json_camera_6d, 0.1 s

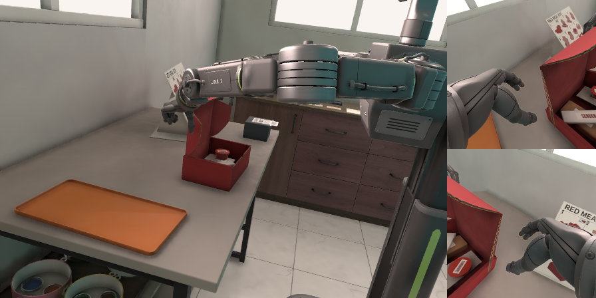R -16 -158 1241, -25 97 -5, -97 -25 -4, 60, tips 12 3 105, 20 76 105, 5 76 105, -8 33 55, -18 32 50. L -118 -67 951, 1 74 68, 79 41 -46, 59, tips 13 -4 104, 20 -75 106, 5 -75 105, -8 -34 55, -18 -33 49. Base. Camera 1261, 12 -93 -34
{"right": {"position": [-0.016, -0.158, 1.241], "rotation": [0.055, -0.042, -0.998, -0.966, -0.254, -0.042], "gripper": 0.060, "thumb": [0.012, 0.003, 0.105], "index": [0.020, 0.076, 0.105], "middle": [0.005, 0.076, 0.105], "ring": [-0.008, 0.033, 0.055], "little": [-0.018, 0.032, 0.050]}, "left": {"position": [-0.118, -0.067, 0.951], "rotation": [0.614, -0.539, 0.577, 0.790, 0.409, -0.457], "gripper": 0.059, "thumb": [0.013, -0.004, 0.104], "index": [0.020, -0.075, 0.106], "middle": [0.005, -0.075, 0.105], "ring": [-0.008, -0.034, 0.055], "little": [-0.018, -0.033, 0.049]}, "base": [0.000, 0.000, 0.000]}

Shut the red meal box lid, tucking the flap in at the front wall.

{"right": {"position": [-0.018, -0.152, 1.225], "rotation": [0.084, 0.021, -0.996, -0.943, -0.320, -0.086], "gripper": 0.060, "thumb": [0.012, 0.004, 0.105], "index": [0.020, 0.075, 0.106], "middle": [0.005, 0.076, 0.105], "ring": [-0.008, 0.034, 0.056], "little": [-0.018, 0.032, 0.049]}, "left": {"position": [-0.108, -0.070, 0.965], "rotation": [0.629, -0.488, 0.606, 0.773, 0.478, -0.417], "gripper": 0.060, "thumb": [0.013, -0.003, 0.104], "index": [0.020, -0.075, 0.106], "middle": [0.005, -0.076, 0.105], "ring": [-0.009, -0.034, 0.055], "little": [-0.018, -0.033, 0.049]}, "base": [0.000, 0.000, 0.000]}
